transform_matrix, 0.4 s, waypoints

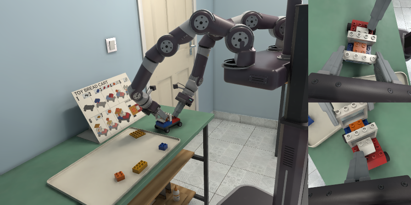R 410 228 73, 15 62 -77, 97 -23 0, 0. L 431 322 95, 2 -64 -77, -100 -2 -1, 63. Base. Camera -483 1069 611, 74 -58 -35, -64 -76 -9
right matrix: 0.173 0.974 0.146 0.410 0.749 -0.226 0.623 0.228 0.640 0.002 -0.769 0.073; gripper: 0.000
left matrix: 0.009 -1.000 0.018 0.431 -0.770 -0.019 -0.638 0.322 0.638 -0.009 -0.770 0.095; gripper: 0.063
base: 0.000 0.000 0.000

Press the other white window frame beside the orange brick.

right matrix: 0.175 0.974 0.145 0.409 0.751 -0.227 0.620 0.228 0.637 0.001 -0.771 0.071
left matrix: 0.009 -1.000 0.019 0.431 -0.770 -0.019 -0.638 0.321 0.638 -0.009 -0.770 0.086; gripper: 0.053
